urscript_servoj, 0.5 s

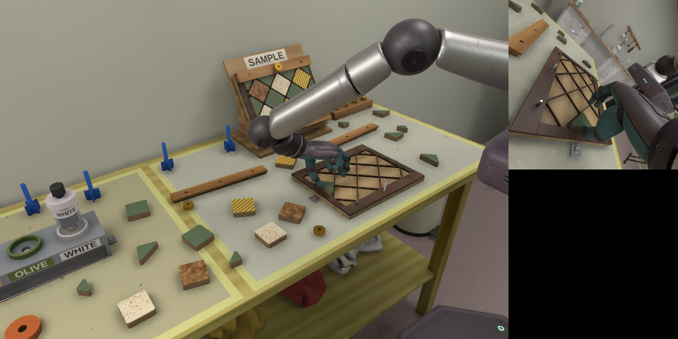R joints -54 77 -14 50 -7 106 146, 422 298 53, -22 -29 -93, -20 -92 34, 49, tips 16 12 125, 23 76 125, 6 76 126, -10 40 66, -22 40 59. Torso joints 724. Base. Camera -203 880 610, 74 -41 -53, -51 -86 -4
servoj([-0.9453, 1.3503, -0.2464, 0.8705, -0.1301, 1.8579, 2.5561])
rq_move(126)
set_thumb([0.016, 0.012, 0.125])
set_index([0.023, 0.076, 0.125])
set_middle([0.006, 0.076, 0.126])
set_ring([-0.010, 0.040, 0.066])
set_little([-0.022, 0.040, 0.059])
set_torso([0.724])
set_base([0.000, 0.000, 0.0000])

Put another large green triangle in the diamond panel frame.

servoj([-0.9915, 0.9151, -0.3061, 1.6695, -0.2639, 1.0819, 2.4994])
rq_move(138)
set_thumb([0.015, 0.016, 0.125])
set_middle([0.006, 0.076, 0.125])
set_ring([-0.010, 0.041, 0.066])
set_little([-0.021, 0.039, 0.059])
